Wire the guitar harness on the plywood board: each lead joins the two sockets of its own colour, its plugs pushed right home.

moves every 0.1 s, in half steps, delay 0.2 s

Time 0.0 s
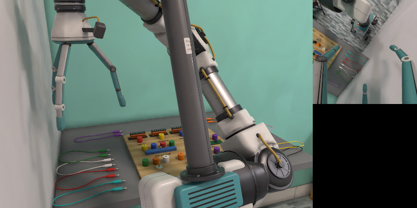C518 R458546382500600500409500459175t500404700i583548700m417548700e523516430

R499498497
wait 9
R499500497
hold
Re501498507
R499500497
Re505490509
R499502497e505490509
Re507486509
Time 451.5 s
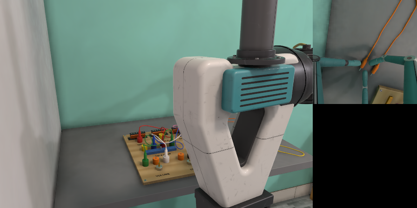C518 R570630567500600499508499400025t500481668i517509667m484510667e592536480

hold
hold
Rt500502501i497499500m502498500
Rt500504501i495498500m504497500
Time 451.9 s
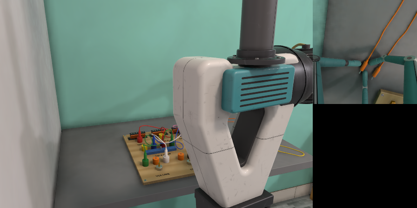C518 R570633568500600499508499400025t500482667i517509667m484510667e591538479

R499500491t500504501
Rt500504501i496498500m504498500
Rt500499501i496497500m504498500
Rt500502499i497498498m503498498
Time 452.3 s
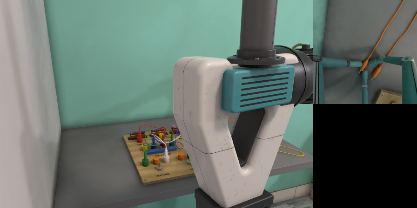C518 R570633568500600500508500400016t500486667i512508668m487507667e591538479

Rt500508495i491494494m509494494
Rt500514491i485491489m514491489
Rt500515491i485490489m515491490
Rt500515492i487490491m513490491
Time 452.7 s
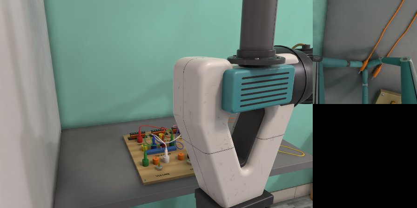C518 R570634568500600499508499400008t500487666i507506665m493506665e591538479

hold
hold
hold
hold
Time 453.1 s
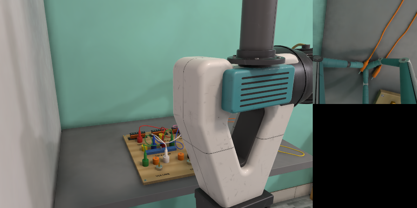C518 R570634567500600499508499400006t500489664i505507665m494506665e591538479

hold
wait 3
R500494489
hold
R500494489
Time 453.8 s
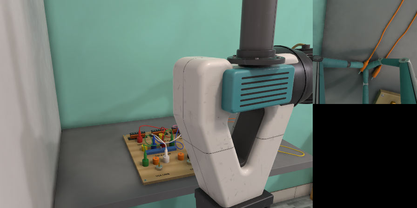C518 R570634567500600499508499400006t500489664i505507665m494506665e591538479

hold
Rt500513494i488488490m514490490
hold
hold
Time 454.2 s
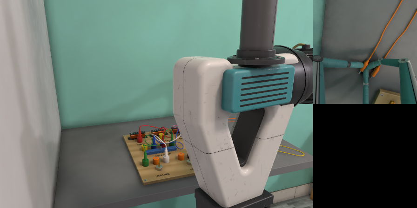C518 R570634567500600499508499400005t500489664i504507665m494506665e593538479

R500480494e493490501
R500462496
R500428496502502501500
R499398493501504503500
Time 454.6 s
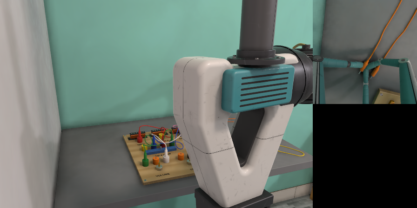C518 R570633567500600499508499400005t500489665i504507665m495506665e593537479

R499364493501514509500
R499336493500524517500e540428492
R496312494500538528500e555420481
R494294493503548536500e565416477
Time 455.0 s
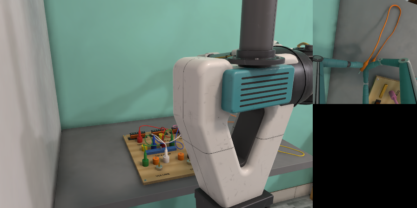C518 R570616567497600500503500400005t500489665i504507665m495506665e599529479

R495278491507558542500e585422465
R495266491512564546500e596426455
R496264490516566545500e597434446
R496264490519566544500e590444443
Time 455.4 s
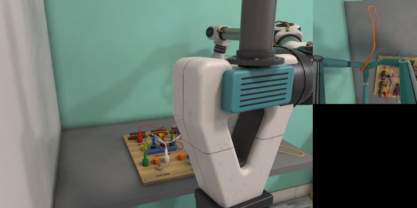C518 R568581567478597507475501403005t500489665i504507665m495506665e612514474

R493270491522564541500e575452448
R493276491524560538500e557456456
R494292493523550529500e534460464
R494308493521540523500e512456477
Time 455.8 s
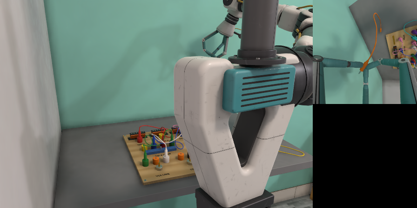C518 R566541568461587530440501420005t500489665i504507665m495506665e628503465

R489334489514528514500e487454488
R483360483508516507500i490487491e474452496
R469394470e473460498
R457426457502502501500e484470496
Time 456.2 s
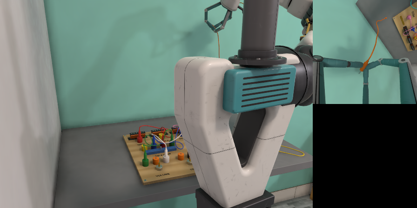C518 R565509568460578548424500436005t500489665i504507665m495506665e632495459

R440460439e498486495
R425480424e508494490
R404494407e510496491
R387498390e508492490
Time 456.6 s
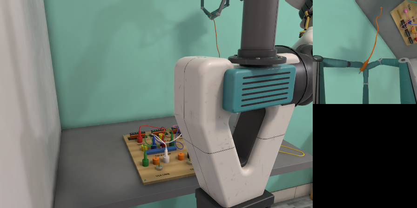C518 R558497561460577550422500437005t500488665i504506665m495506665e629489458

R368498372e498488495
R354498355e481476499
R334498338m513489489e463462500
R319498324e441446502
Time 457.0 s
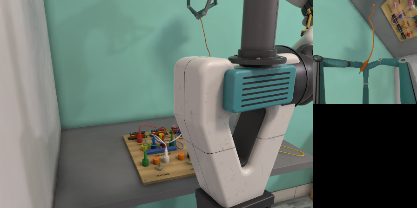C518 R538497543460577550422500437005t500488665i504506665m495506665e630487457

R301498308e413432502
R293498298e386420499
R294500299e366416491
R302498306e352416481
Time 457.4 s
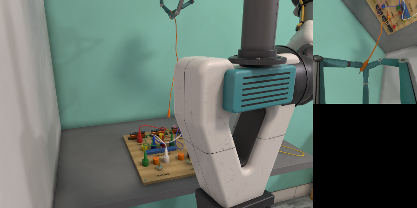C518 R507497514460577550422501437005t500488665i504506665m495506665e620478457

R318500321e350426472
R333500336e352436462
R352500354e362450457
R369500370e374462454
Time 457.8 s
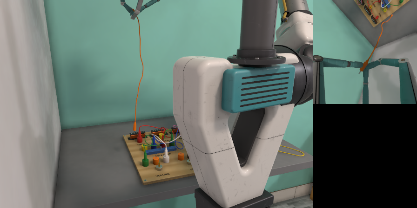C518 R474497482461577550422501437005t500488665i504506665m495506665e594463454

R388510388e390474458
R403524403
R422552421
R438580439
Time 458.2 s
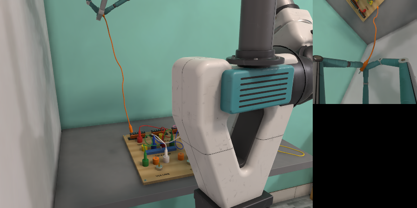C518 R454498463460577550422501437005t500488665i504506665m495506665e571455446

R461616456498502499500e447518504
R482640471495508496500i491486491e454526512
R505644483487520490500e457528515
R525636491478530485500e461532517
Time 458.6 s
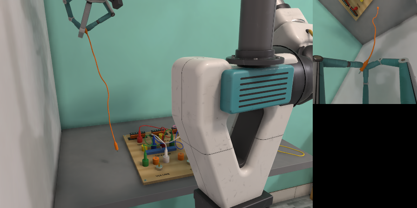C518 R442513451461578550422500438005t500488665i504506665m495506665e558455443

R541614499469540481500e467530519
R549596500463548481500e474532522
R556582501458552481500e482534527
R556576501455554484500e491538533
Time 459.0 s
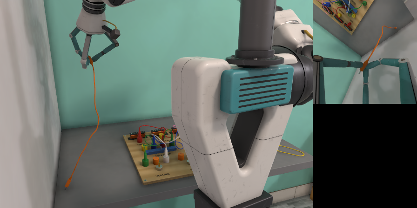C518 R447536450476586544412500453005t500488665i504506665m495506665e551460446

R558574502454554486500
R558572502452554489500t500515492i488490491m512490491
R558570502451554493500
R556568501451556498500
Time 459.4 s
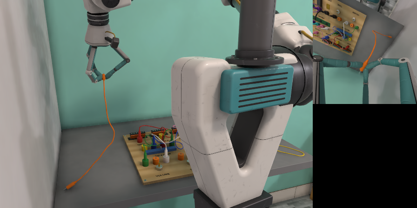C518 R458550449495597524402500483005t500488665i504506665m495506665e550466451

R556566501452556502500e562552560
R558566502452556507500e579554560
R558566502452556511500e595560560
R558568502454556514500e608568559
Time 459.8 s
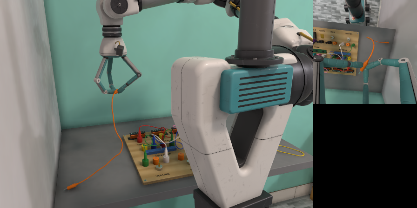C518 R468563448499600496401500515005t500489665i504507665m495506665e557474460

R558570502454554518500e621574553
R556572501457554521500e634574543
R556574501460554525500e640578533
R556576501461554527500e644584522
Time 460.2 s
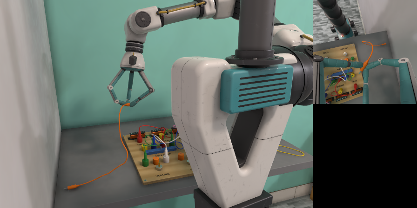C518 R477574447485595472411500546005t500489665i504507665m495506665e574485470

R554580500464552531500e647588510
R552588499468550532500e641590498
R546602499474544528500e614588494
R537618500480536524500e584586495
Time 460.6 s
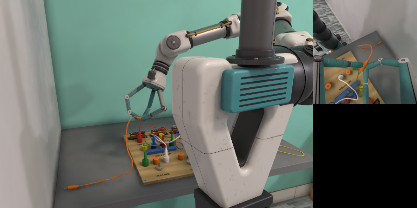C518 R484587447460582460430500572005t500489665i504507665m495506665e598498474

R520626497487524516500
R510626496
R501600496
R500570496t500515492i487488490m513489490
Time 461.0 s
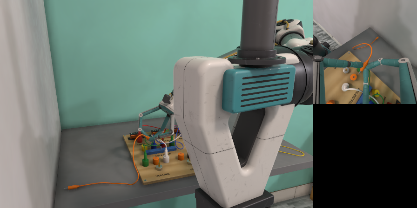C518 R489606448441571461445501584005t500489665i504507665m495506665e613512474

R499536497
hold
hold
hold
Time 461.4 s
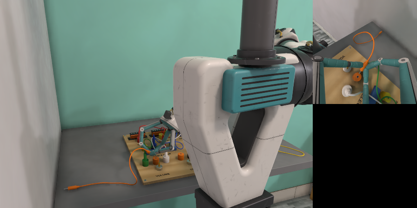C518 R489617448441570461446501584005t500489665i504507665m495506665e611519475

hold
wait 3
R495502496
R496506499
R498510499
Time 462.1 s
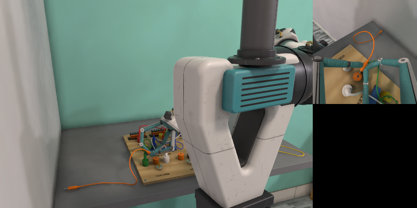C518 R490618448441571462446501584005t500489665i504507665m495506665e611519475

R500512500
R502510501
R504508500
R504510500
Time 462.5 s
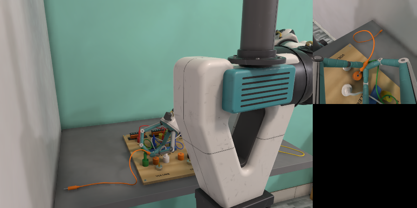C518 R490619448440571462446501584005t500489665i504507665m495506665e611520475

R506510500
R508506501
R508500501501500498500e508500497
R508498501e505490498
